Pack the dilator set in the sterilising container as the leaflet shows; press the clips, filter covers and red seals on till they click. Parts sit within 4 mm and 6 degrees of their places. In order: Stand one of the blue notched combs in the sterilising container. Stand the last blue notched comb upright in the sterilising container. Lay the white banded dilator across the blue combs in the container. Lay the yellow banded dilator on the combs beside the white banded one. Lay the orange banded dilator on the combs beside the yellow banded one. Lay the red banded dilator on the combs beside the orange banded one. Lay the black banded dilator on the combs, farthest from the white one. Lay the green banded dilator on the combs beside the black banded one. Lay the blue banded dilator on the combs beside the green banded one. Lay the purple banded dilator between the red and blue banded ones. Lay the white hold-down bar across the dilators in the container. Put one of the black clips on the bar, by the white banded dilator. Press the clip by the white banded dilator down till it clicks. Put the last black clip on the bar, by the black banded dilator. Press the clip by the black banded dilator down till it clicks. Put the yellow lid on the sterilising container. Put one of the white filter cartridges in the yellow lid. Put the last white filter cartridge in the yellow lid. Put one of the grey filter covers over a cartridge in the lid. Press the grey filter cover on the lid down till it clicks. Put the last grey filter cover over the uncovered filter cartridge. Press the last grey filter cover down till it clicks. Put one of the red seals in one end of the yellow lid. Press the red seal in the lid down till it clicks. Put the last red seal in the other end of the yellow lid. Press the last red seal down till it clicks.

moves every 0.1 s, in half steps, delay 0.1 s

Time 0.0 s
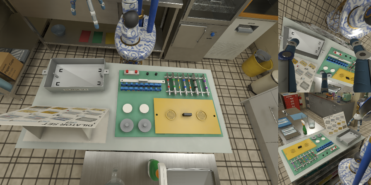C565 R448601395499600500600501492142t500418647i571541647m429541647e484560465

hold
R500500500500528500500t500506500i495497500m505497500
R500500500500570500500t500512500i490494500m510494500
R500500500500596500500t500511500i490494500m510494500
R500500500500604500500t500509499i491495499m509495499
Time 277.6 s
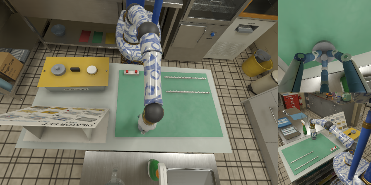C565 R520672279499600499566500425016t500483646i513507646m486508646e515593360

R483420517e500454520
R467420532
R454430547
R439448558
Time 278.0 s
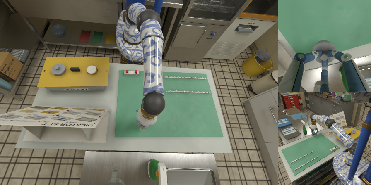C565 R516656283499600498566499425016t500483646i513507646m486508646e514582365

R432466565
R429484570
R428494572502502502500
R428498572
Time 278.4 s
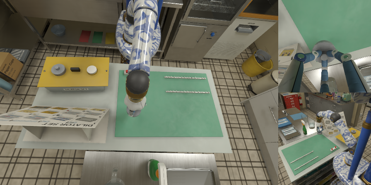C565 R502648297499600498566499425016t500483646i512507646m486508646e509565377

R426498572
R428498572502500500500
R427498570
R425500570i483489489m518488488
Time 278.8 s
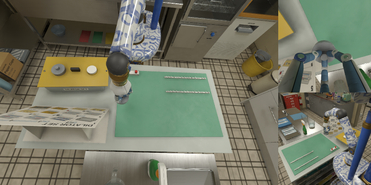C565 R485648314499600499565499424016t500483646i512507646m486508646e503555388

R428500572502502502500
R428498572
R429498570
R427500570502502500500
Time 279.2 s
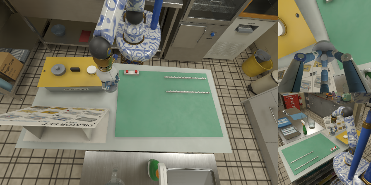C565 R469648330499600499564500423016t500483646i513507646m486508646e497549398

R427500570
R427500570
R427502570
R430506565
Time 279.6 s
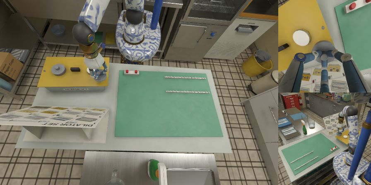C565 R453648346500600500564500423016t500483646i513507646m486508646e492546405

R439510558
R460518540
R479524520
R493516505
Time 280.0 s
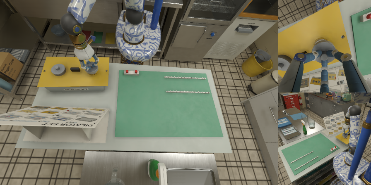C565 R440651358500600500564500423016t500483646i513507646m486508646e488546408

hold
hold
hold
Ri484489490
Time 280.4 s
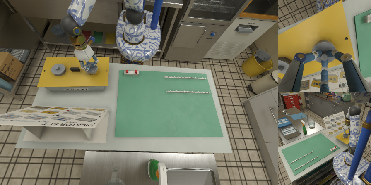C565 R439653359500600500564501423016t500483646i513507646m486508646e488546407

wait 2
R498502500
R498506502
R500510502500502502500
R500510500
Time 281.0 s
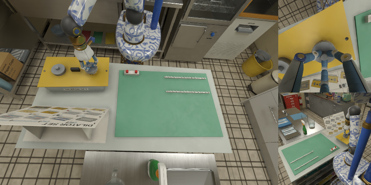C565 R439653359500600500564501423016t500483646i513507646m486508646e487546407

R500510500502500502500
R500510500
R500508500
R500508500
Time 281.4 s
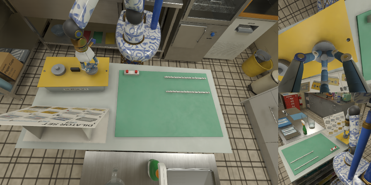C565 R439656359498600502563502423016t500483646i513507646m486508646e487547406

R500508500
R500500500
R500494500
hold
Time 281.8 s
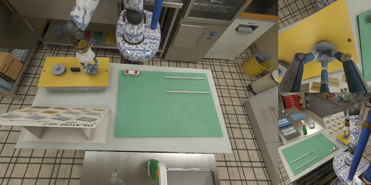C565 R439657359498600502563502423016t500483646i513507646m486508646e487547405

hold
hold
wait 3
R502498500500500502500
R502500500
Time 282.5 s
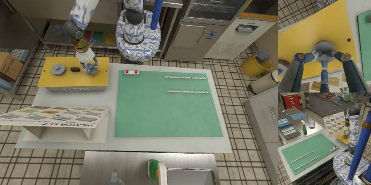C565 R439657359498600502563502423016t500483646i513507646m486508646e487547405

R500504500
R500506500i485488490m517488489
R500506500
R500508500
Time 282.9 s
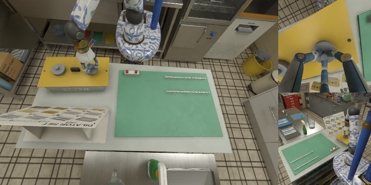C565 R439657359497600502563503423016t500483646i513507646m486508646e487547405

R500508500
R500498500
hold
hold
